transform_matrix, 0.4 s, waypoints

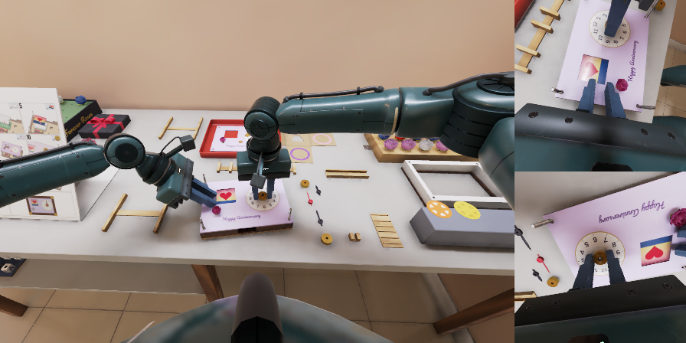R 463 -13 44, 1 0 -100, -10 100 0, 22. L 448 112 44, 8 -64 -77, -99 -12 -1, 17. Base. Head 0 44. Camera 111 0 458, 72 0 -69, 0 -100 0
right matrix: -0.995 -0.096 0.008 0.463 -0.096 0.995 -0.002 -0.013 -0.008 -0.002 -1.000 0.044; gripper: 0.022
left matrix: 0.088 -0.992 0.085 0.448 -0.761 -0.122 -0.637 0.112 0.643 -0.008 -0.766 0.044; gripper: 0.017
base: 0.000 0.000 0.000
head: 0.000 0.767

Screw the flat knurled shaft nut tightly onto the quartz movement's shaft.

right matrix: -0.694 0.720 0.006 0.463 0.720 0.694 -0.009 -0.013 -0.010 -0.002 -1.000 0.044; gripper: 0.000
left matrix: 0.102 -0.991 0.085 0.447 -0.763 -0.133 -0.633 0.112 0.638 0.000 -0.770 0.040; gripper: 0.018
